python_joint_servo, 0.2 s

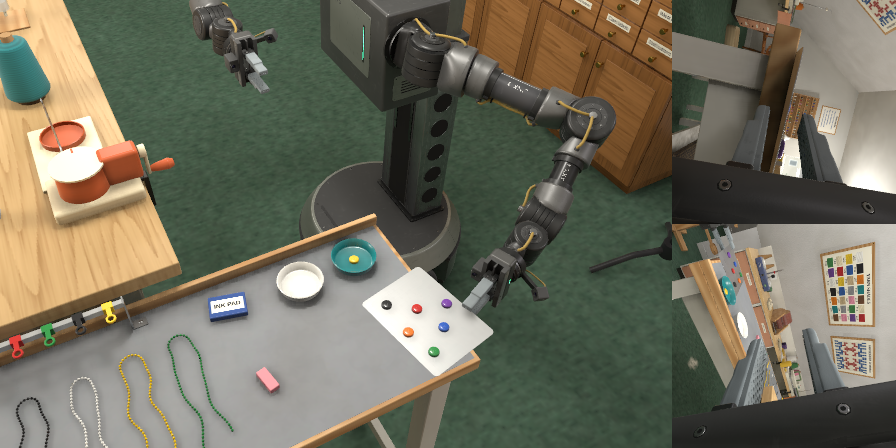R joints 105 15 -110 112 19 -4 -173, 442 177 191, -2 100 0, 0 0 100, 35. L joints 98 128 -128 102 27 5 -11, 296 786 0, 93 37 -4, 3 1 100, 28. Torso joints 496. Camera 831 1289 946, -32 -62 -72, -89 46 0
right.servo_j([1.828, 0.260, -1.915, 1.948, 0.336, -0.077, -3.012])
right.gripper.move(0.035)
left.servo_j([1.711, 2.238, -2.232, 1.778, 0.472, 0.092, -0.199])
left.gripper.move(0.028)
torso.move(0.496)

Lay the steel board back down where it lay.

right.servo_j([1.827, 0.261, -1.915, 1.947, 0.336, -0.076, -3.012])
left.servo_j([1.575, 2.299, -2.137, 1.858, 0.412, 0.082, -0.167])
